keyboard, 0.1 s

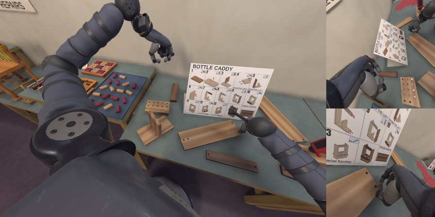R 426 529 285, 6 100 5, 75 -8 66, 0, tips 18 36 107, 19 54 107, 6 45 62, -10 43 56, -22 42 51. L -5 253 476, 0 100 0, -93 0 -37, 6, tips 17 -32 106, 18 -63 108, 7 -43 74, -10 -41 66, -22 -39 60. Base. Head 40 51. Camera 568, 0 77 63, 100 0 0

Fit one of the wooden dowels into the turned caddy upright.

-
